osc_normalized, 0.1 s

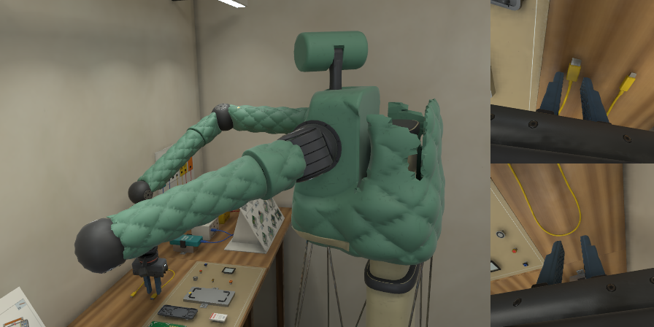R 739 138 141, 2 -14 -99, 99 13 0, 24. L 635 254 27, 3 -13 -99, 97 25 -1, 25. Base. Camera -299 1286 791, 46 -86 -23, -89 -46 -3

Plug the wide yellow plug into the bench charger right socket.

[0.000, 0.000, 0.000, 0.000, 0.000, 0.000, 0.56, -0.001, 0.001, -0.024, 0.000, 0.000, 0.000, 0.55, 0.000, 0.000, 0.000]
